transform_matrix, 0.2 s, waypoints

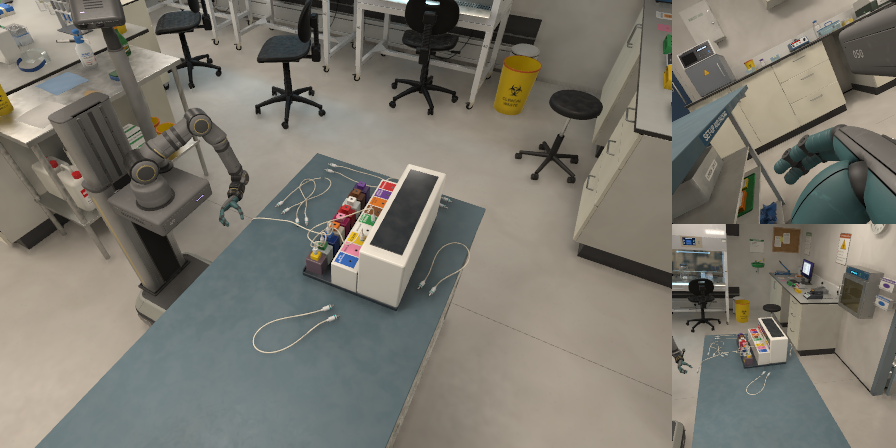R 348 110 804, 82 -48 -31, -50 -87 0, 50, tips 13 8 104, 20 70 105, 6 71 105. Base. Camera 1266 -689 1977, -34 60 -72, 88 48 -1
matrix: 0.267 -0.499 0.825 0.348 -0.152 -0.867 -0.475 0.110 0.952 0.001 -0.307 0.804; gripper: 0.050; thumb: 0.013 0.008 0.104; index: 0.020 0.070 0.105; middle: 0.006 0.071 0.105
base: 0.000 0.000 0.000

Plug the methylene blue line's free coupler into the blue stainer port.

matrix: 0.390 -0.505 0.770 0.362 -0.194 -0.863 -0.467 0.117 0.900 0.033 -0.434 0.806
